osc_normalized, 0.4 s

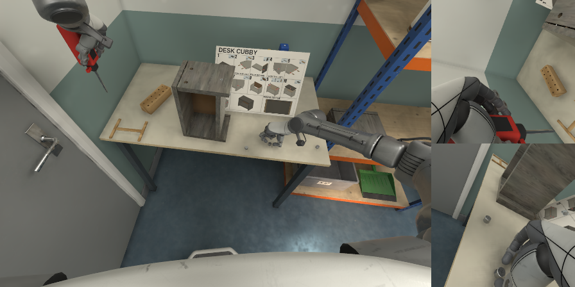R 617 -302 810, 0 0 -100, 54 84 0, 12, tips 16 30 122, 18 71 124, 7 47 80, -11 44 72. L 666 295 1250, 8 52 -85, -98 21 4, 36, tips 14 -24 134, 27 -76 136, 7 -76 135, -10 -74 131. Base. Head -5 56. Camera 128 -7 1573, 55 -5 -83, -9 -100 0

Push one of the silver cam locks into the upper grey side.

[0.001, -0.001, -0.018, 0.000, -0.006, 0.003, 0.83, 0.004, 0.022, 0.000, 0.002, -0.019, -0.002, 0.000, 0.000, 0.000, 0.000, 0.000, 0.000, 0.000, 0.000, 0.000, 0.000, 0.000, 0.000, 0.61, 0.000, 0.000, 0.000, 0.000, 0.000, 0.000, 0.000, 0.000, 0.000, 0.000, 0.000, 0.000, 0.000, 0.000, 0.000, 0.000, 0.000]
